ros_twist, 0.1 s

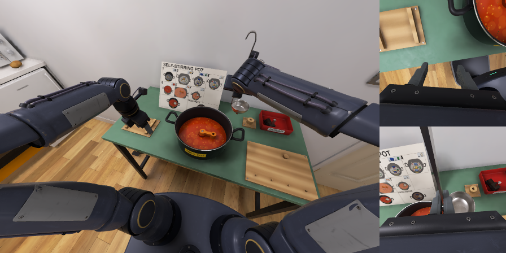R 566 -70 286, 75 -4 -67, -9 -99 -5, 3. L 350 299 171, 16 -6 -99, -34 -94 0, 62. Base. Camera 47 18 611, 63 15 -77, 23 -97 0

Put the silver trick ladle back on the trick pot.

right_twist: {linear: {x: -0.162, y: 0.175, z: -0.005}, angular: {x: 0.00, y: 0.00, z: 0.00}}
right_gripper: {position: 0.000}
left_twist: {linear: {x: 0.000, y: 0.000, z: 0.000}, angular: {x: 0.00, y: 0.00, z: 0.00}}
left_gripper: {position: 0.062}
cmd_vel: {linear: {x: 0.000, y: 0.000}, angular: {z: 0.00}}
